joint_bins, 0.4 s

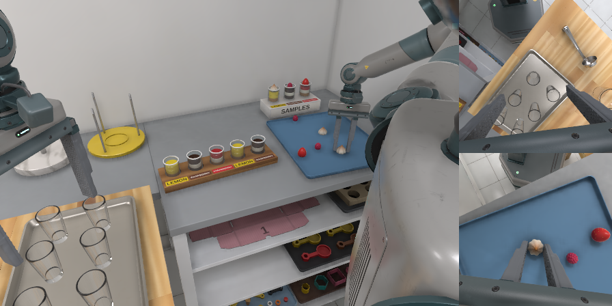R joints 58 119 -93 105 -68 61 -121, 171 -687 26, -2 23 -97, 99 11 1, 33. L joints 107 30 -82 102 -71 103 -104, 551 112 315, 0 0 -100, 0 100 0, 128. Torso joints 694. Base. Camera 182 308 637, 33 -76 -56, -93 -37 -4

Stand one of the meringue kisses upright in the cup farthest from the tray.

119 136 170 141 133 154 148 65 128 128 128 128 128 128 128 255 128 128 128 128
